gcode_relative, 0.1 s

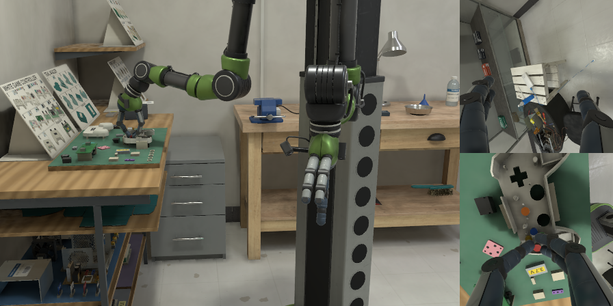R 340 -596 69, 0 1 -100, -81 58 0, 4, tips 0 -11 145, 12 6 145, -12 13 147. L 346 470 131, 43 40 -81, -60 -54 -59, 126, tips 0 75 145, 12 -74 147, -12 -74 147. Base. Camera 927 1158 474, -48 -84 -26, -87 50 -1

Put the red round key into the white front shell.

T1 G91 G1 X0.4 Y-0.5 Z-1.5 A-0.4 B0.2 C-0.4 S0.0
